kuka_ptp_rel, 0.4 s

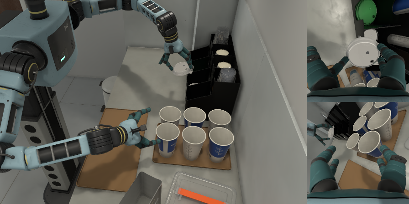R joints -9 57 6 115 -78 50 -95, 492 -239 183, 54 72 -43, 39 -67 -63, 100, tips 19 -58 131, 19 58 131, -19 58 131, -19 -58 131. L joints 92 40 -92 93 -102 79 47, 572 167 186, 29 0 -96, 95 -13 29, 112, tips 19 52 132, 19 -92 115, -19 -31 131, -19 60 132. Torso joints 804. Base. Camera 591 -845 855, -10 74 -67, 99 13 0

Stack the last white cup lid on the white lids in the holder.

R: PTP_REL {A1 -1.89, A2 -0.54, A3 1.13, A4 0.05, A5 -3.62, A6 -0.80, A7 -14.49}
R: GRIP(99.3)
